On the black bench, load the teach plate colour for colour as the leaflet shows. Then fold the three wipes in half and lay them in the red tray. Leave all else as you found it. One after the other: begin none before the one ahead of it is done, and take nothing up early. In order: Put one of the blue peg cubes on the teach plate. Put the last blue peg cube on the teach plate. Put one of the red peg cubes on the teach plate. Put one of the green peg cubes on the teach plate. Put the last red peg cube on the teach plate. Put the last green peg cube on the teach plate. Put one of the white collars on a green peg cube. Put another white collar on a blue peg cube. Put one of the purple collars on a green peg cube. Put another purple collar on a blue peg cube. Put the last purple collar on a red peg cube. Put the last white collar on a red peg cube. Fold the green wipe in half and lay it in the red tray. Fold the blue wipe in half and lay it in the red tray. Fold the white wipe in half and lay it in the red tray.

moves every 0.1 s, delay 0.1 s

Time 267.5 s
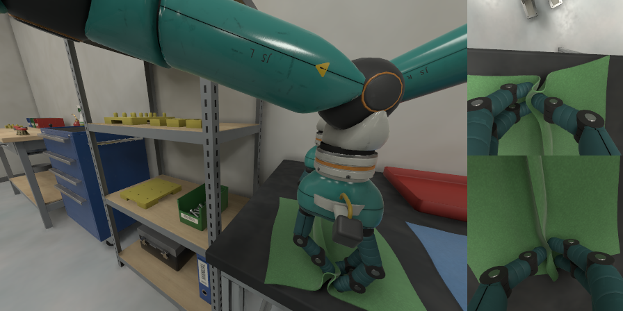C515 R549558339500600501413500549004t500494646i512511647m488519647e587472280 L529556299500600500413500549000t500493639i512480646m488482646e459474294 E505515

Rt500517490i500482493m500486495
Rt500522486i500477490m500481493
hold
Ri500478490
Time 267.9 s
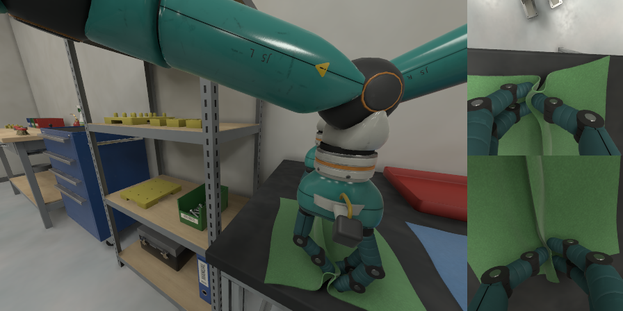C515 R550558339500600501413500549000t500496645i512510647m488512645e587472280 L529556299500600500413500549000t500493639i512480646m488482646e459474294 E505515

Rt500521487m500488495
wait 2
R501498500 L500497500
R501493500 L500492500
R501485500 L499485501
R501480499 L498480501
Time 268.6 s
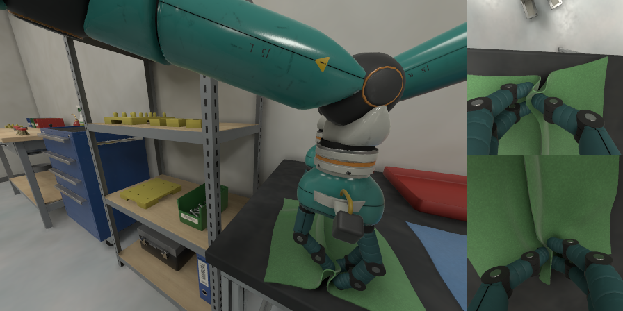C515 R550556339501600500413500549000t500497645i512510647m488510645e588471280 L529554299500600500413500549000t500493639i512480646m488482646e458473294 E505515

R501478499 L498479500
R501479500 L499479500
R501479500 L499479501
R501479499 L498479501
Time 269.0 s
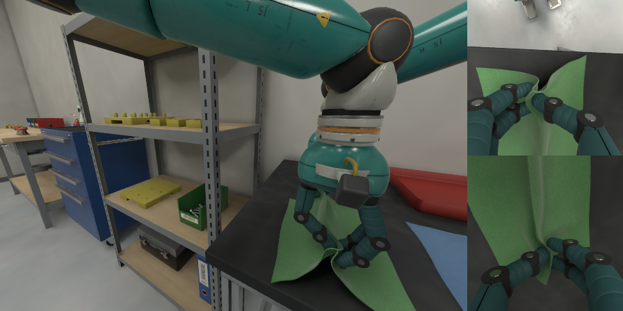C515 R550547339501600501413500549000t500497644i512510647m488510644e589465278 L528545300500600500413500549000t500493639i512480646m488482646e456467295 E505515

R501479499499500501500 L498479501
R500479500 L498480501
R501479500 L499480501
R501479500500499500500 L499479501
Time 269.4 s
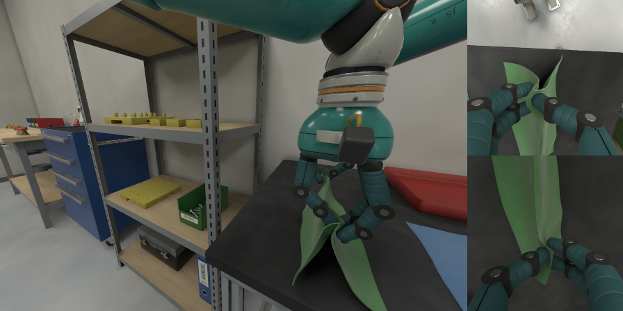C515 R551537339500600500413500550000t500497644i512510647m488510644e590461277 L527536300500600500413500549000t500493639i512480646m488482646e455462294 E505515

R501481499 L498481501
R501483500 L498483501
R500487500 L499487500
R500491500 L500491500
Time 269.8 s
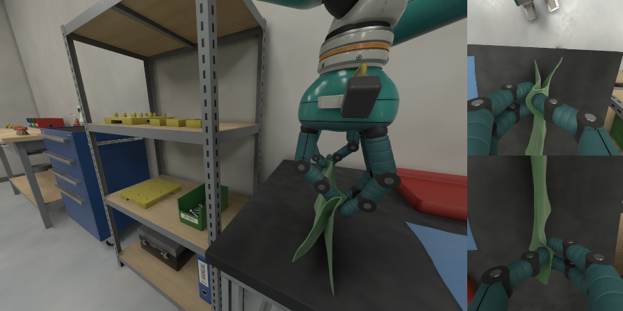C515 R551529338500600500413500549000t500497644i512510647m488510644e591457276 L526527301500600500413500549000t500493639i512480646m488482646e453457294 E505515

L500496500
hold
R500500500
hold
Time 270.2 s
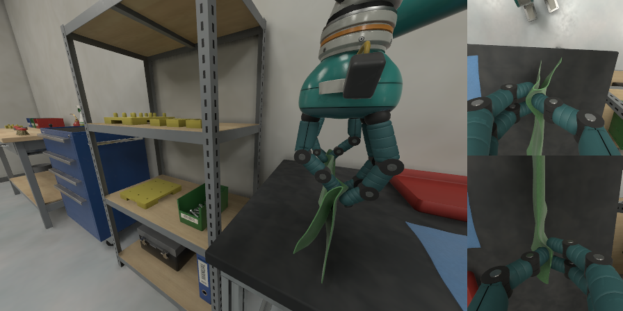C515 R551526338500600500413500549000t500497644i512510647m488510644e591456276 L526524301500600500413500549000t500493639i512480646m488482646e453456294 E505515

L500500500
hold
hold
hold
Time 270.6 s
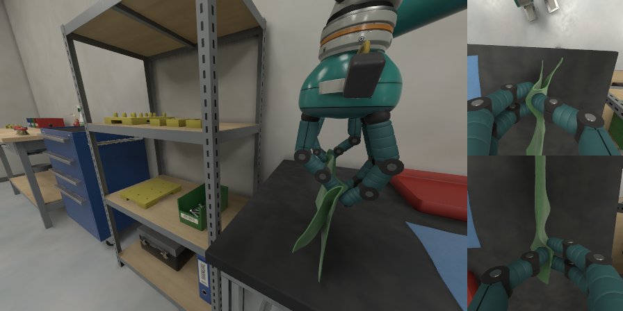C515 R551526338500600500413500549000t500497644i512510647m488510644e591456276 L526524301500600500413500549000t500493639i512480646m488482646e453456294 E505515

hold
hold
hold
hold
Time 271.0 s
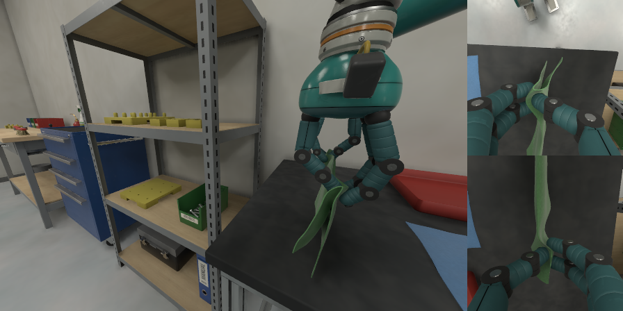C515 R551526338500600500413500549000t500497644i512510647m488510644e591456276 L526524301500600500413500549000t500493639i512480646m488482646e453456294 E505515

hold
hold
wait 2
R501496500502500500500 L500497500
R501492499504500500500 L499492500501500499500
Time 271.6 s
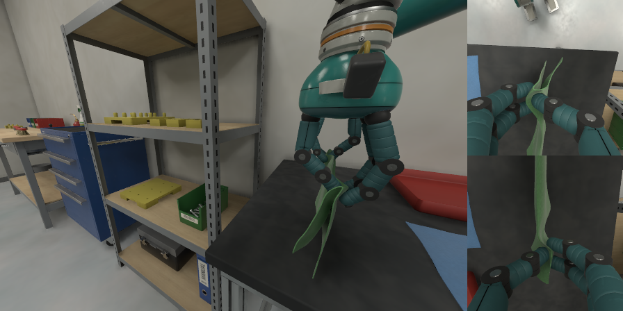C515 R551526338500600500413500549000t500497644i512510647m488510644e591456276 L526524301500600500413500549000t500493639i512480646m488482646e453456293 E505515

R501486499506501500500 L499487500503500498500
R501484498507501500500 L499485499504500498500
R501483498507500500500 L500484500503500498500
R501486499506500500500 L500486500502500498500
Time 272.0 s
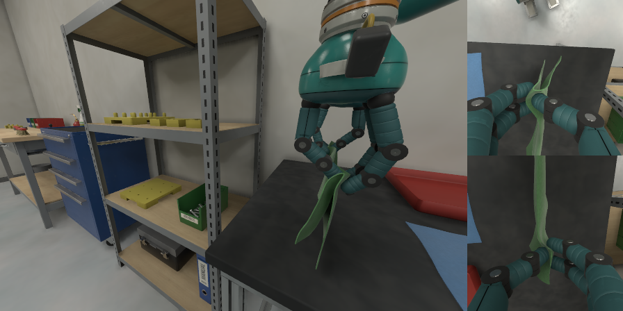C515 R551521338500600508413496549000t500497644i512510647m488510644e595452272 L526519301502600504413500549000t500493639i512480646m488482646e451453293 E505515

R501489499504500501500 L499490500502500499500
R501492500503500501500 L500492500502500499500
R500496500502500500500
L500499500
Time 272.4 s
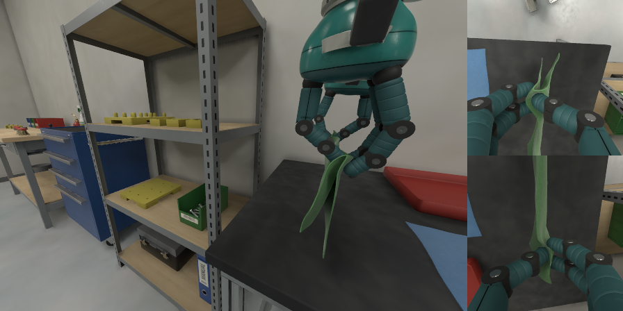C515 R552516338499599515413492549000t500497644i512510647m488510644e598449269 L526515301504600507413500549000t500493639i512480646m488482646e450450292 E505515

hold
hold
hold
hold
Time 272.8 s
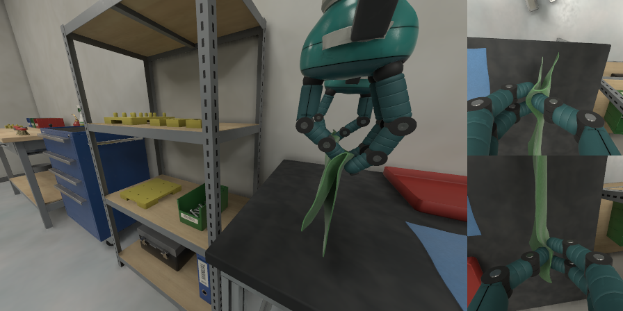C515 R552515338499599516413491549000t500497644i512510647m488510644e598449269 L526514301505600507413500549000t500493639i512480646m488482646e450449292 E505515

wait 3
B500499500
B500496500
B501493500
B501489500
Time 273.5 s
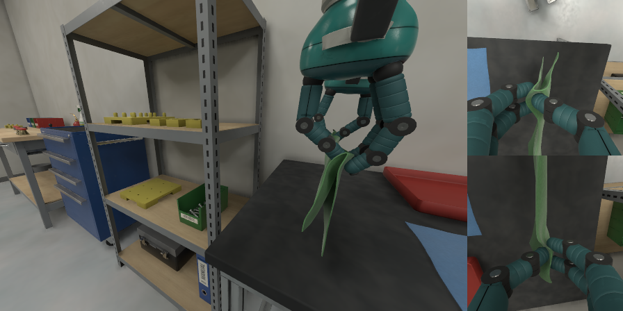C515 R552515338499599516413492549000t500497644i512510647m488510644e598449269 L526514301505600507413500549000t500493639i512480646m488482646e450449292 E505515

B501485500
B502482501
B502479501
B502476501
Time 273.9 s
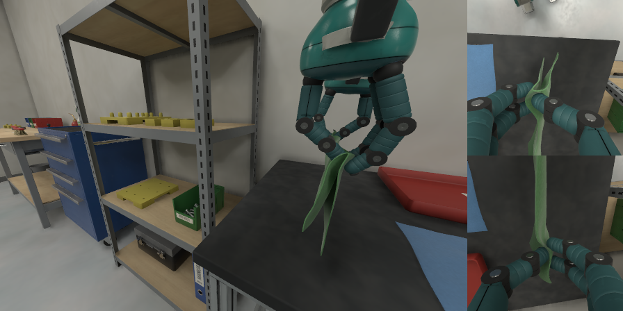C515 R552515338499599516413492549000t500497644i512510647m488510644e598449269 L526514301505600507413500549000t500493639i512480646m488482646e450450293 E505515

B503473500
B503470500
B503468501
B503467501
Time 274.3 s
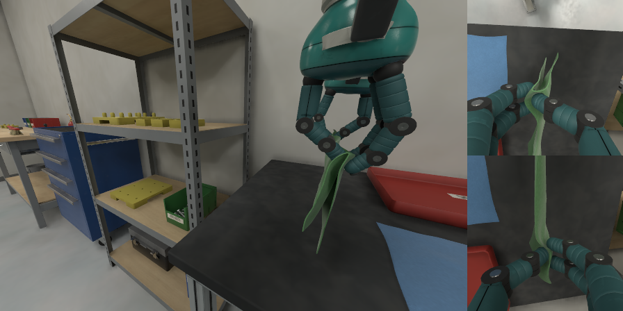C515 R552515338499599516413492549000t500497644i512510647m488510644e598449269 L526514301505600507413500549000t500493639i512480646m488482646e450449292 E505515

B503465501
B503464501
R501500500 B504463501
B504462501
